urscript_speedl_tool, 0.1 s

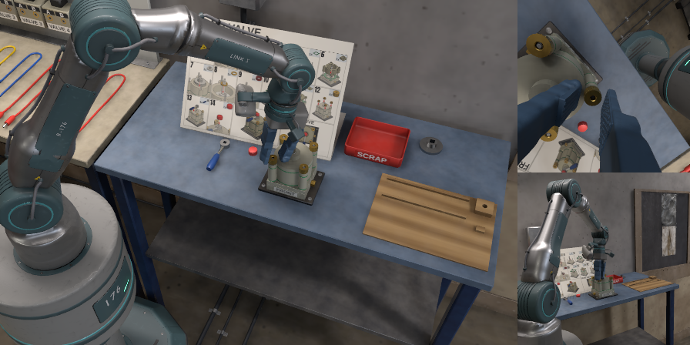R 13 935 888, -20 98 -5, -96 -20 -21, 29. Base. Camera 1055, -1 75 67, 100 1 0

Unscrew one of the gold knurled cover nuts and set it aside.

speedl(in_tool([-0.037, -0.008, -0.003, 0.00, -0.47, 2.11]), a=5)
rq_move(173)
set_base([0.000, 0.000, 0.00])
